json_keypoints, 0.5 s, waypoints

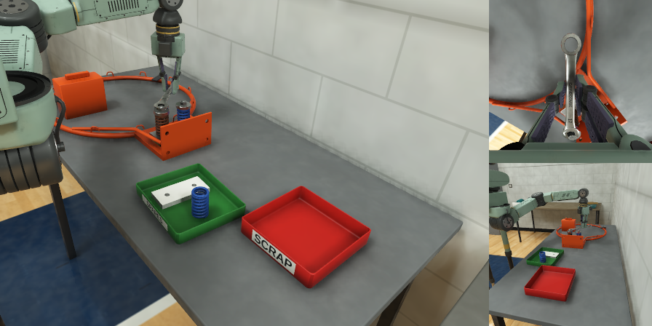R 700 336 128, 0 0 -100, 71 -71 0, 17. Base. Camera 150 -565 536, 59 60 -54, 74 -67 7
{"arm": {"points": [699.6, 336.3, 248.5, 687.0, 349.4, 128.5, 712.9, 323.4, 128.5]}, "base": [0.0, 0.0, 0.000]}

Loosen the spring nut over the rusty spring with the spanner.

{"arm": {"points": [693.8, 327.9, 249.2, 686.0, 334.4, 129.2, 700.2, 320.4, 129.2]}, "base": [-0.1, 0.0, 0.000]}
